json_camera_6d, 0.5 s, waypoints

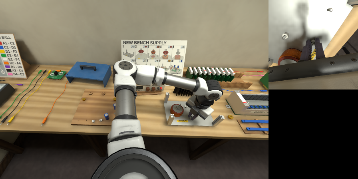R 318 150 648, 0 67 75, 57 61 -55, 12. Base. Head 0 48. Camera 609, 0 -67 -74
{"arm": {"position": [0.318, 0.150, 0.648], "rotation": [0.820, -0.428, 0.381, 0.573, 0.611, -0.547], "gripper": 0.012}, "base": [0.000, 0.000, 0.000], "head": [-0.001, 0.839]}

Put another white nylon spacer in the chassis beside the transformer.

{"arm": {"position": [0.318, 0.151, 0.650], "rotation": [0.820, -0.428, 0.380, 0.573, 0.611, -0.546], "gripper": 0.027}, "base": [0.000, 0.000, 0.000], "head": [-0.001, 0.839]}
